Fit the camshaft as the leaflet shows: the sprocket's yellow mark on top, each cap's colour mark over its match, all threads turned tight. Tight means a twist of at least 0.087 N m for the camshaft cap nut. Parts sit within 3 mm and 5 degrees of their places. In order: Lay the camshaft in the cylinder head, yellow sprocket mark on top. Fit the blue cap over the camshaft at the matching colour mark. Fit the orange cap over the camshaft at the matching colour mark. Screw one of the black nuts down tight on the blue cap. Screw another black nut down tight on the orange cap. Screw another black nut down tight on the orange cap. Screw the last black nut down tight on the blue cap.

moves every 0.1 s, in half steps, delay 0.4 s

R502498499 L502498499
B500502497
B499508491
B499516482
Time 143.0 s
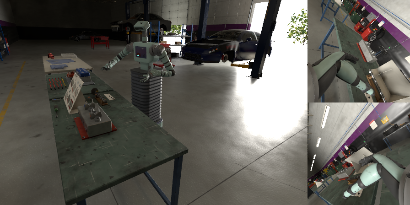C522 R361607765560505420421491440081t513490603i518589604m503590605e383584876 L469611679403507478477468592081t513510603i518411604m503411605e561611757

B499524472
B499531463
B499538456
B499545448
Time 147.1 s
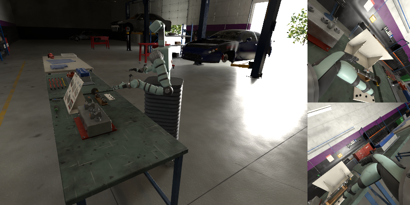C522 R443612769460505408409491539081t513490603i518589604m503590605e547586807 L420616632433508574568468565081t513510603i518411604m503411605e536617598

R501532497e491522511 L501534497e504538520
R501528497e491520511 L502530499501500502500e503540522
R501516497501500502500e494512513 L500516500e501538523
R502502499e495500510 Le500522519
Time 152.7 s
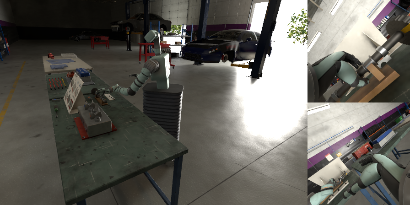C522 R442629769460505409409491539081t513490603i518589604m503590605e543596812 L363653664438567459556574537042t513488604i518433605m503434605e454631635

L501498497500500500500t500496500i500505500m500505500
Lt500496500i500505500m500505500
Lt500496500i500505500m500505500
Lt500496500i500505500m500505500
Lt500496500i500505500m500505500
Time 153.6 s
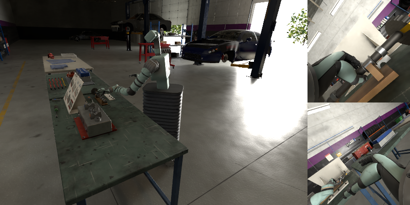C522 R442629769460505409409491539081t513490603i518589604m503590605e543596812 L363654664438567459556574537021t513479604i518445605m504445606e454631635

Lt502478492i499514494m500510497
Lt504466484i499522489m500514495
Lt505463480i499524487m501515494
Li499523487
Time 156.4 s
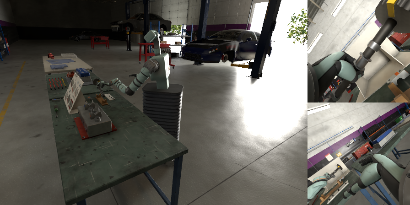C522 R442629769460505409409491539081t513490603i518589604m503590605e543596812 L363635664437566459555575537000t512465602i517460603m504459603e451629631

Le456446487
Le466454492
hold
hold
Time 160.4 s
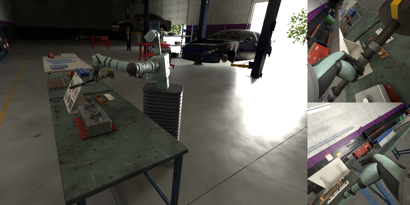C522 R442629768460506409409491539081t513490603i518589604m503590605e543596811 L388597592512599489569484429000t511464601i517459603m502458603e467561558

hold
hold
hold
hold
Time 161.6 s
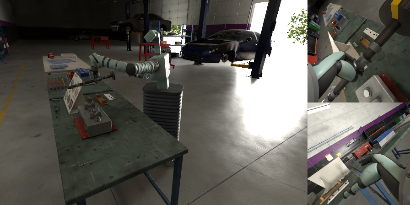C522 R442629768460506409409491539081t513490603i518589604m503590605e543596811 L391597586515597480554475419000t511463601i517459603m502458603e465562559

L516486459486536496500
L514486460487536498500t507474484m502509495
L516486459489536497500
L516488459489536497500
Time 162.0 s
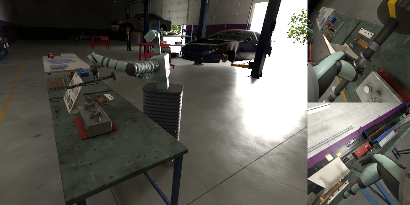C522 R442629768460506409409491539081t513490603i518589604m503590605e543596811 L392596580514596474541471414000t511462601i517458603m502458603e464562559

L516488459487536500500
L516488459488536502500
L514488460490536501500
L514488460490534501500
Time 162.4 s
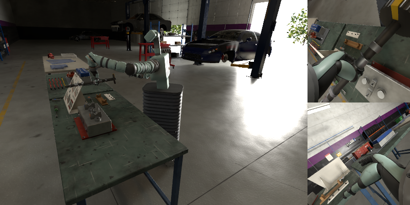C522 R442629768460506409409491539081t513490603i518589604m503590605e543596811 L394596569507592462516462409000t511462601i517458603m502458602e463562559

L514490458490534501500
L516490457492536502500
L516490457492536502500i498523486
L514490460493536504500
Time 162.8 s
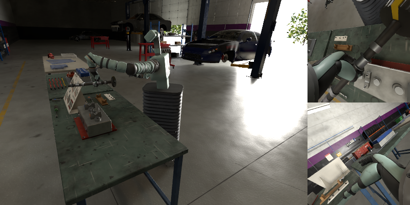C522 R442629768460506409409491539081t513490603i518589604m503590605e543596811 L396596559496589454491454412000t511462601i517458603m502458603e463562559

L514490460493536504500
L514492458493536504500e504518494
L512492458493536504500e503522495
L510494459495536504500e506518498
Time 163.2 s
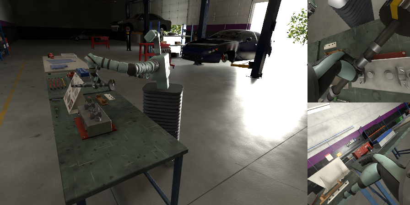C522 R442629768460506409409491539081t513490603i518589604m503590605e543596811 L397597548481586452469448420000t511462600i518458603m502458603e465562558

L510492459496536506500e505508496
L510494459496536506500e504522499
L510496459496536506500e498528501
L507500458496536506500t508475485e494522502
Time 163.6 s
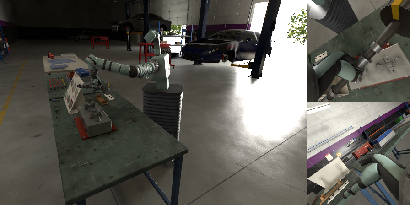C522 R442629768460506409409491539081t513490603i518589604m503590605e543596812 L398598538465582455450443435000t511462600i518458603m502458603e468566557

L502502460496534506500e489520506
L497506463497524503500e475520512
L493508471498516501500e466516517
L496502487500508500500e470504512
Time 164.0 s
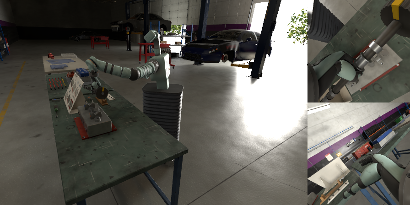C522 R442629768460506409409491539081t513490603i518589604m503590605e543596812 L398600527451579464436439452000t511462600i518458603m502458603e469571556

L500494500e485498507
L506488504e492496502
Le494498502
hold
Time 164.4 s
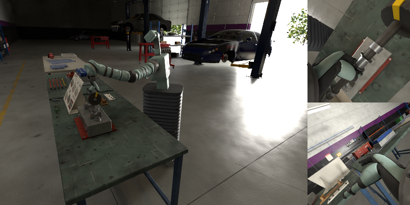C522 R442629768460506409409491539081t513490603i518589604m503590605e543596812 L396604519444578473430437465000t511462600i518458603m502458603e464576558

L504488505499500498500
Lt508476486i498523485
hold
L508486506502500499500
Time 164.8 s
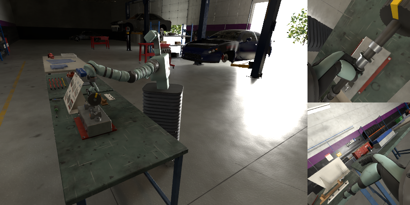C522 R442629768460506409409491539081t513490603i518589604m503590605e543596812 L396605519443578472431437465000t511462600i518458603m502458603e463576559

hold
L508486506501498497500
L508490506503498497500
L509492508507496496500
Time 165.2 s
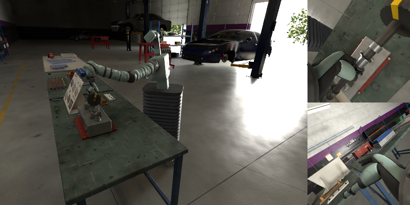C522 R442629768460506409409491539081t513490603i518589604m503590605e543596812 L395605519444578472430437465000t511462600i517459603m502458603e463576559

L511494509508492493500
L514494510510492491500
L512496511510492491500
L511496509510492493500
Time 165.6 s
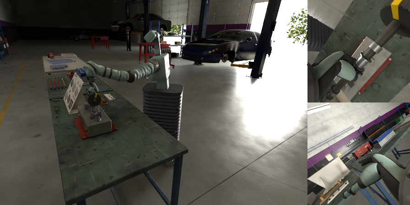C522 R442629768460506409409491539081t513490603i518589604m503590605e543596812 L396605519445579473430439463000t511462600i517459603m502458603e462576560

L511494509508494493500
L509490508504496494500
L508488506
hold
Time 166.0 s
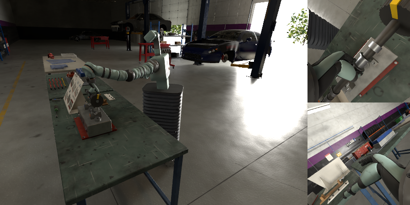C522 R442629768460506409409491539081t513490603i518589604m503590605e543596812 L397608520452584475429446455000t511462600i517459603m502458603e459575561

hold
hold
hold
hold
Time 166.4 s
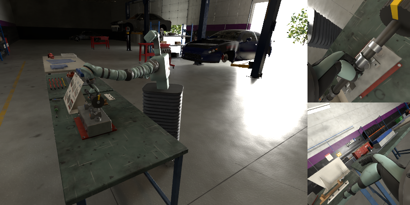C522 R442629768460506409409491539081t513490603i518589604m503590605e543596812 L398609520455586477429449451000t511462600i517459603m502458603e457574563

hold
L507484508
hold
hold
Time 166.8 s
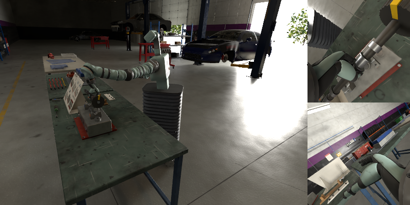C522 R442629768460506409409491539081t513490603i518589604m503590605e543596812 L398608520455586476429449452000t511462600i517459603m502458603e457574562

L508486506502498499500
hold
L508488504
L508500504501502502500
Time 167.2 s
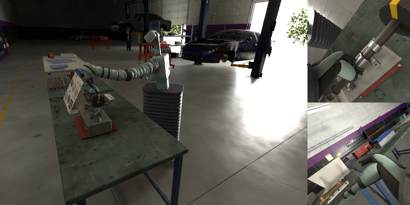C522 R442629768460506409409491539081t513490603i518589604m503590605e543596812 L398608521455586476429449452000t511462600i517459603m502458603e457574562

L506514504
L506524504
L506526504t508476487i498523485m503510494
L506526504501502502500
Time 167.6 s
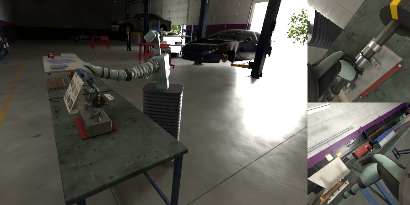C522 R442629768460506409409491539081t513490603i518589604m503590605e543596812 L398609521455586477429449451000t511462600i517459603m502458603e457574562

L506524504
L508520504
L508516504
L506516506
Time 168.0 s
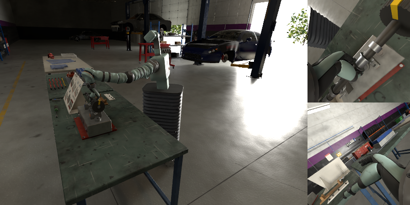C522 R442629768460506409409491539081t513490603i518589604m503590605e543596812 L397617520454586477429449452000t511462601i517459603m502458602e458578562

L506516506
L506514504
L508512504
L508504504
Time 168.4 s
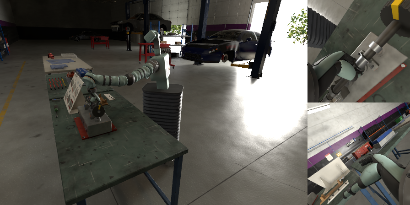C522 R442629768460506409409491539081t513490603i518589604m503590605e543596812 L397625520453585477429448452000t511462601i518459603m502458602e459582562

hold
L506486506
L506486506
hold
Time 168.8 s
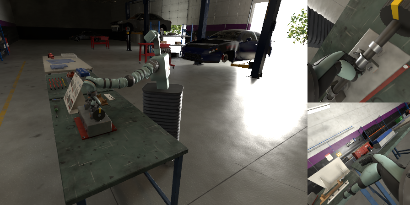C522 R442629768460506409409491539081t513490603i518589604m503590605e543596812 L397631520453585477429448452000t511462601i518459603m502458602e459585563

L506486504502500499500
hold
hold
hold
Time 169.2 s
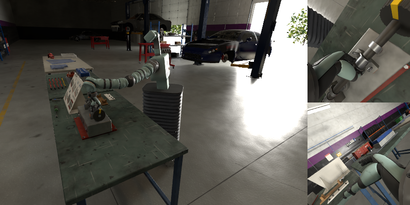C522 R442629768460506409409491539081t513490603i518589604m503590605e543596812 L397631521453585477429448452000t511462601i518459603m502458602e459586563

L508490504
L509494503
L508496504
L506496504
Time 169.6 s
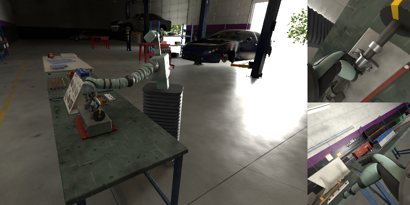C522 R442629768460506409409491539081t513490603i518589604m503590605e543596812 L397631521453585478429448452000t511462601i518459603m502458602e459586563

L506500504
L506504504
L505488503t508475486i498524485m502507496
hold
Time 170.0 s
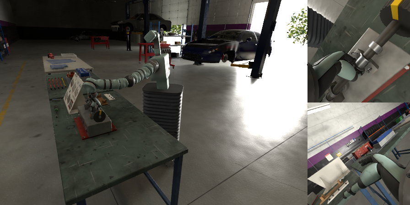C522 R442629768460506409409491539081t513490603i518589604m503590605e543596812 L398633520453585478429448452000t511462601i518459603m502459602e459586563

hold
Li498525483m501506496
hold
hold
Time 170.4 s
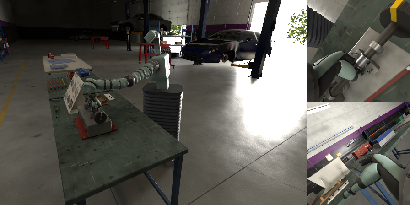C522 R442629768460506409409491539081t513490603i518589604m503590605e543596812 L398633521453585478429449451000t512462601i518458603m503460602e459586563

L506486504
hold
hold
hold
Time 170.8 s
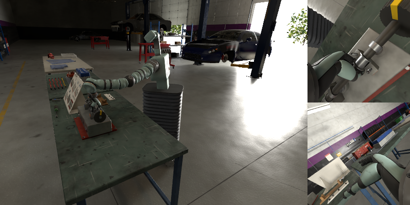C522 R442629768460506409409491539081t513490603i518589604m503590605e543596812 L398633520453585478429449452000t511462601i517459603m503460602e459586563

Lt508476486i498523485
L503494503t504488494i499512494m501503498
Lt500501500i500501500m500501500
Lt500502500i501499500m500499500
Lt500502500i501499500m499497500
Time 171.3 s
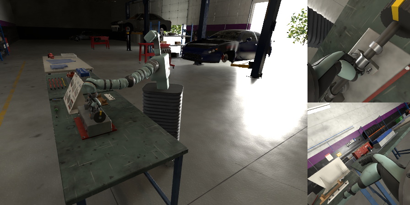C522 R442629768460506409409491539081t513490603i518589604m503590605e543596812 L398633520453585478429449452000t511462601i517459603m502460602e459586563

Lt499502499i500499499
Lt499503500i500498499m499495500
Lt499512502i500489501m499485502
Lt500518503i499480501m499477502
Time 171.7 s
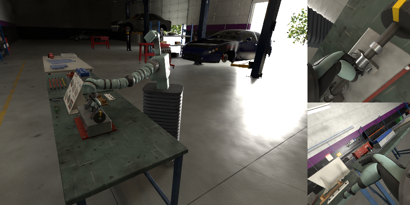C522 R442629769460506409409491539081t513490603i518589604m503590605e543596812 L398633520453585478429448452000t511465602i518456604m503460602e458586563

Lt501518502i499476500m500473502
Lt502512501i499487500m503469502
Li500494500m503469501
Li500497501m504470501
